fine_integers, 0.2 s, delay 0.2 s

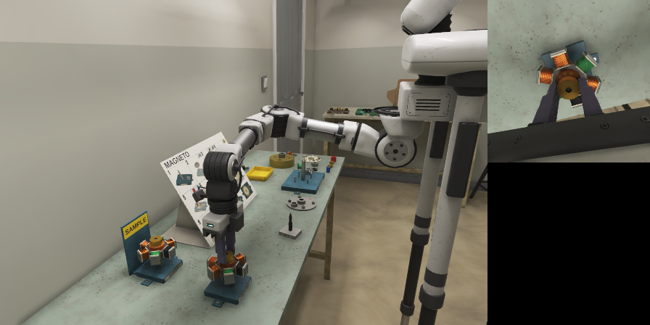R 603 399 102, 0 0 -100, -10 -100 0, 30. Base. Camera 295 989 551, 37 -87 -31, -92 -38 -4
60303,39923,10190,-31358,1511,52,3029,0,0,0

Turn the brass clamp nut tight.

60309,39829,10091,-27332,15630,133,29,1,-3,0
